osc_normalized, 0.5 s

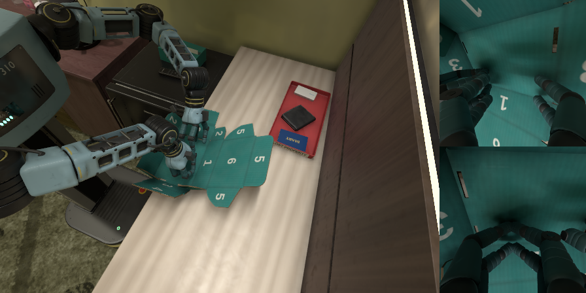R 516 101 880, 19 10 -98, -11 99 8, 0, tips 18 -7 128, 19 3 127, -19 5 127, -19 -5 127. L 499 191 901, 18 -51 -84, 10 86 -50, 65, tips 19 40 131, 19 -42 131, -19 -41 131, -19 41 131. Base. Camera 711 -170 1534, -17 51 -84, 93 37 4

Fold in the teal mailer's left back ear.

[0.000, 0.000, 0.000, 0.000, 0.000, 0.000, 1.00, -0.001, -0.111, 0.060, 0.000, 0.154, 0.109, 0.000, 0.153, 0.110, 0.000, -0.153, 0.109, 0.000, 0.000, 0.000, 0.000, 0.000, 0.000, -0.42, 0.000, 0.020, 0.000, 0.000, 0.000, 0.000, 0.000, -0.015, -0.006, 0.000, 0.000, 0.000, 0.000, 0.000, 0.000]
